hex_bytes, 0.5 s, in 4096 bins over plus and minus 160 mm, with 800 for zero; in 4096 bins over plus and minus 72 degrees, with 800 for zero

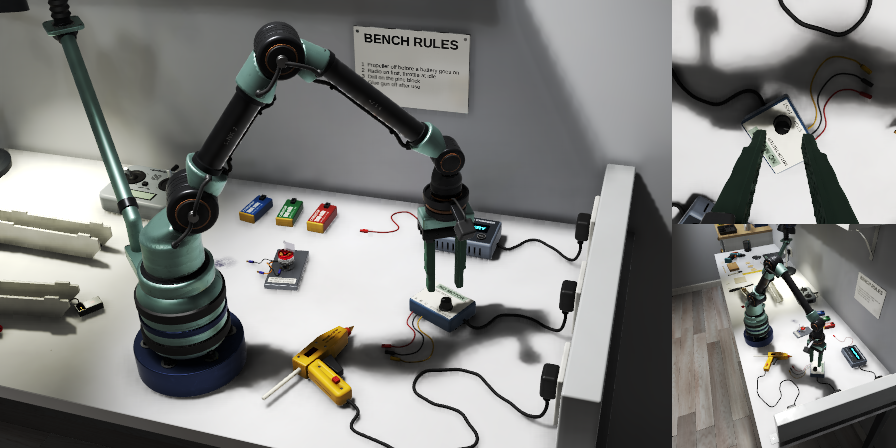R 127 912 1202, 0 100 0, -99 0 -17, 35. Camera 995, -3 55 83, 100 5 0

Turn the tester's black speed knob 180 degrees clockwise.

8187F1993800800800996
